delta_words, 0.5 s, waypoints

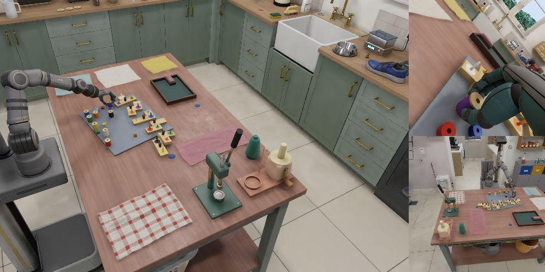R -507 1045 1491, 17 98 13, 78 -21 59, 21, tips 13 22 104, 20 55 105, 5 57 105. Base. Camera 1084, 2 65 76, 100 -4 0

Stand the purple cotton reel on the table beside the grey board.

R right 20 up 50 tipaway 1 cw 1 close 15t501509498i499497499m500495499 B501500500
